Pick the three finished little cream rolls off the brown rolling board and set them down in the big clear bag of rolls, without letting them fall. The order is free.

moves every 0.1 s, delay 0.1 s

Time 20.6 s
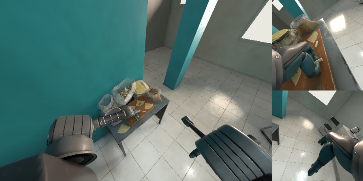C545 R565597272501600500594499535096t515488623i521606624m504606625r487607622e574558178 L504716371500600500440500420001t517466606i519444608m507456570r490459562e416641305

L500487500
L499476502e491491507
L497467505500499500500
L493458513500498500500
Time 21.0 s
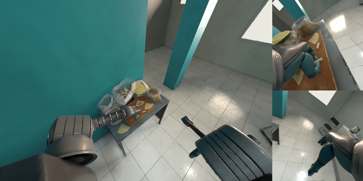C545 R565597272501600500594499535096t515488623i521606624m504606625r487607622e574558178 L504711371500600500440500420001t518465606i518443608m507456570r490459562e414639306

L490454519500496500500
L489450523500495500500
L489450523500495500500
L489450523500495500500
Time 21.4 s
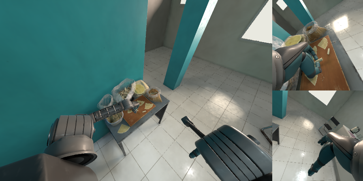C545 R565597272501600500594499535096t515488623i521606624m504606625r487607622e574558178 L500692378500600500444501417001t518465606i518443608m507456570r490459562e409634311

L488451524500495501500e495485517
L486454528500495501500e497485518
L484458532500495500500e499486518
L481466538499494500500
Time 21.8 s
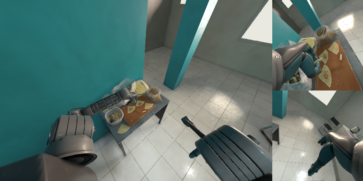C545 R565597272501600500594499535096t515488623i521606624m504606625r487607622e574558178 L495672389500600500451500413001t518465606i518443608m507456570r490459562e407628318

L478475542499494500500
L476484547500495500500
L475493549501495500500
L475501549501494500500e508489517
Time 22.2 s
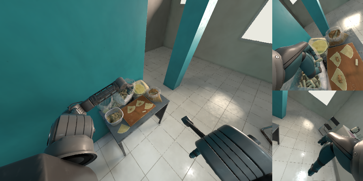C545 R565597272501600500594499535096t515488623i521606624m504606625r487607622e574558178 L486660406500600499458500409001t518465606i518443608m507456570r490459562e408623324

L476510546500494500500
L483527535500494500500t500499500i501503499
L491542520500494500500
L497546507501495500500
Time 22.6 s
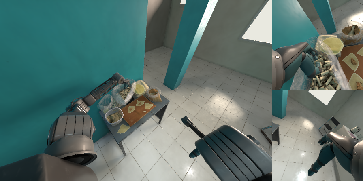C545 R565597272501600500594499535096t515488623i521606624m504606625r487607622e574558178 L477664425501600499466500406001t518465606i519444608m507456570r490459562e412620330

L500541501501497500500
L500530500501498500500
L500519500
L501509500
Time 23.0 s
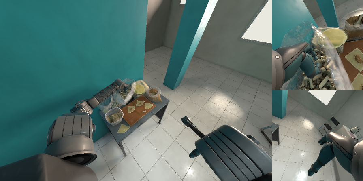C545 R565597272501600500594499535096t515488623i521606624m504606625r487607622e574558178 L476681427501600500471500404001t518466606i519444608m507456569r490459562e416625329

hold
hold
hold
Lt500498499i500501499
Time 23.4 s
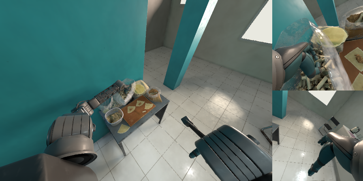C545 R565597272501600500594499535096t515488623i521606624m504606625r487607622e574558178 L476683427501600500471501404000t518466606i519444608m507456569r490459562e417626329

L500501499t500500499i499498500m500500502r500501502
Lt500503501i499494500m500500504r500501504
Lt500504502i499493500m500500502r500501504
Lt500504501i499494500m500500502
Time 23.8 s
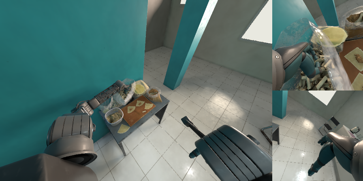C545 R565597272501600500594499535096t515488623i521606624m504606625r487607622e574558178 L476683427501600500471501404002t518466606i518442608m507456571r490460564e417626329

Li500497500m500500502
hold
hold
L499492500t500503500i500499500
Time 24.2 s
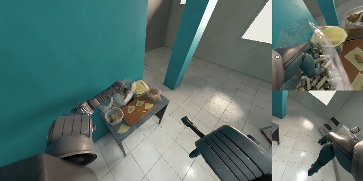C545 R565597272501600500594499535096t515488623i521606624m504606625r487607622e574558178 L476683427501600500471500404008t518470606i518436608m507456574r490460566e417626329

L499482500500498500500i499499500
L500468499500495500500
L503460495500492501500t499500500
L512463482500489501500t500499500e496497500
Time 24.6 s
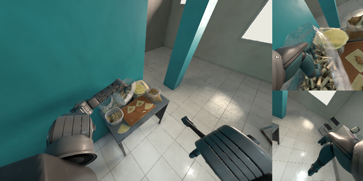C545 R565597272501600500594499535096t515488623i521606624m504606625r487607622e574558178 L476676426501600500474500403011t518472606i518435608m507456574r490460566e415625329

L522474468500487500500e499503496
L529488457500488500500e503510493
L533498454499488500500e508513493
L535507456499488500500
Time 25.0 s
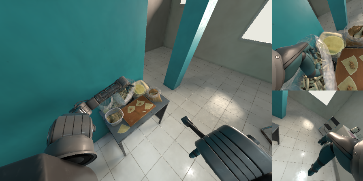C545 R565597272501600500594499535096t515488623i521606624m504606625r487607622e574558178 L484665415500600501490501400010t517471606i518435608m507456574r490460566e415626327

L536514459500488500500
L536525465500488500500
L535534471499488500500
L533540478499488500500
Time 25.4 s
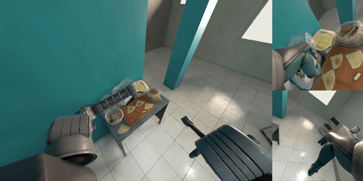C545 R565597272501600500594499535096t515488623i521606624m504606625r487607622e574558178 L499671398500600501508501400010t518471606i518435608m507456574r490460566e422632325

L532544483500489500500
L531547485500489500500
L530548486500489500500
L528548488500490500500e537512490
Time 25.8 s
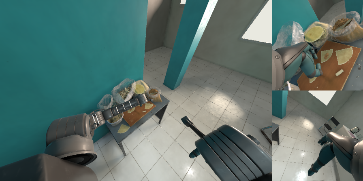C545 R565597272501600500594499535096t515488623i521606624m504606625r487607622e574558178 L512689390500600500524500403010t518471606i518435608m507456574r490460566e437640321

L523546490500492500500e533508491
L514540494500495500500e524506492
L506531497e514504494
L501518499e505502497
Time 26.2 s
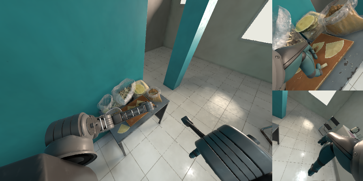C545 R565597272501600500594499535096t515488623i521606624m504606625r487607622e574558178 L521708386500600500536500407010t518471606i518435608m507456574r490460566e451644318

L500506500500500499500
L500501501
L500501500
hold
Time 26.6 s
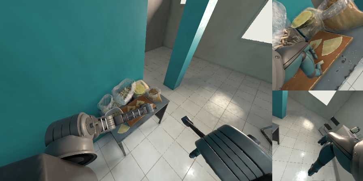C545 R565597272501600500594499535096t515488623i521606624m504606625r487607622e574558178 L522712385500600500536500407010t518471606i518435608m507456574r490460566e453645317

L500500500
hold
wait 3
L499501498
L498502497
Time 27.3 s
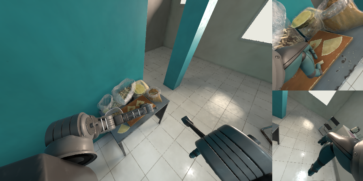C545 R565597272501600500594499535096t515488623i521606624m504606625r487607622e574558178 L522712385500600500536500407010t518471606i518435608m507456574r490460566e453645317

L498506497
L499509499
L500509500
L500507500
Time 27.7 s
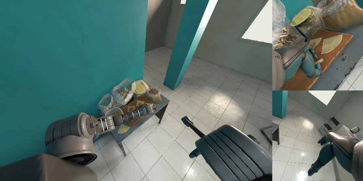C545 R565597272501600500594499535096t515488623i521606624m504606625r487607622e574558178 L521715385500600500536500407010t518471606i518435608m507456574r490460566e453645316

L500504500
hold
Li500499501
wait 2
Li500498501
hold
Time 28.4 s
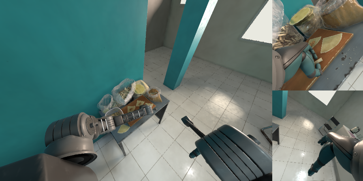C545 R565597272501600500594499535096t515488623i521606624m504606625r487607622e574558178 L521716385500600500536500407010t518471606i518436607m507456574r490460566e453645316

L500500499i499498501
L500499500t500495500i500504501
L500499500
Li501505500
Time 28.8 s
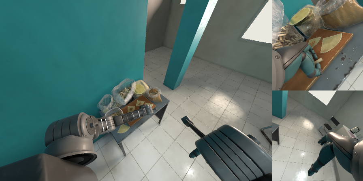C545 R565597272501600500594499535096t515488623i521606624m504606625r487607622e574558178 L521716385500600500536500407007t518469606i518437608m507456574r490460566e453645316

Lt500498500i501505500
Li501505500
Lt500499500i500505500
Lt500502499i500501499
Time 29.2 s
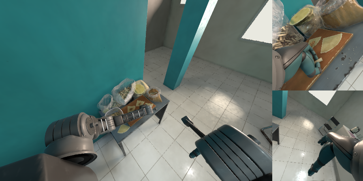C545 R565597272501600500594499535096t515488623i521606624m504606625r487607622e574558178 L521716385500600500536500407002t518466607i519442608m507456574r490460566e453645316

Lt500500499i500501499m500500498r500500498
Lt500498499i500502499m500500497r500500497
Lm500500497
Lm500500497r500499498
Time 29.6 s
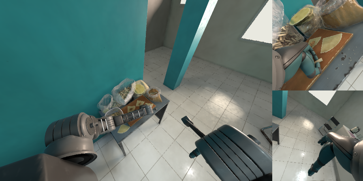C545 R565597272501600500594499535096t515488623i521606624m504606625r487607622e574558178 L521716385500600500536500407001t517466606i518444608m507456572r490460564e453645316

Li500503499
hold
L500498500r500500499
L500493500
L499485500
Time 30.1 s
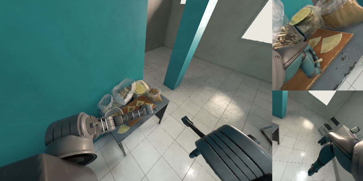C545 R565597272501600500594499535096t515488623i521606624m504606625r487607622e574558178 L521716385500600500536500407001t517466606i519444608m507456570r490459562e453645316

L496476502
L491468504
L481463507
L473459509e471491510
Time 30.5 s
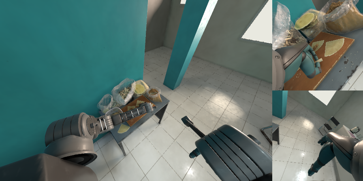C545 R565597272501600500594499535096t515488623i521606624m504606625r487607622e574558178 L520706385501600500536500407000t517466606i519445608m507456570r490459561e449645317

L469458511
L469458512
L468459513
L467462514500500501500
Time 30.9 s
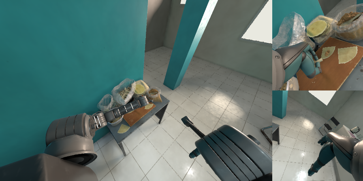C545 R565597272501600500594499535096t515488623i521606624m504606625r487607622e574558178 L508689390501600500536500407000t517466606i519445608m507456570r490459561e437641320

L464466518
L461472522e475486506
L459479527e476486505
L459486530e479488503
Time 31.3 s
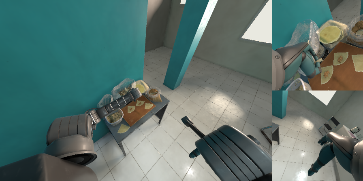C545 R565597272501600500594499535096t515488623i521606624m504606625r487607622e574558178 L493674397500600500536500407000t517466606i519445608m507456570r490459561e426636322

L459493532e483490502
L459500533e486491501
L460506533e489493501
L466513528e492495501
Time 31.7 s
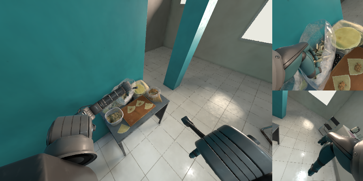C545 R565597272501600500594499535096t515488623i521606624m504606625r487607622e574558178 L476671410500600500536500407000t517466606i519445608m507456570r490459561e418632323

L478523518
L490527509
L497523503
L500514501
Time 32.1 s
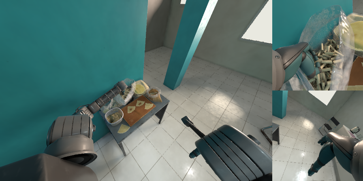C545 R565597272501600500594499535096t515488623i521606624m504606625r487607622e574558178 L465679418500600500536500407000t517466606i519445608m507456570r490459561e417631323

L501506500
L500503499
hold
hold
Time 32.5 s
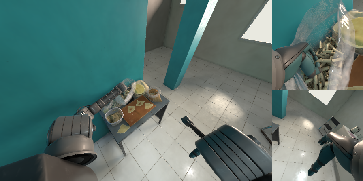C545 R565597272501600500594499535096t515488623i521606624m504606625r487607622e574558178 L465682419500600500536500407000t517466606i519445608m507456570r490459561e418632323

Lt500498500
Lt501500500i500499499m500500501r500500502
Lt500503501i499494500m500501503r500501504
Lt500504500i499493500m500501504r500501504
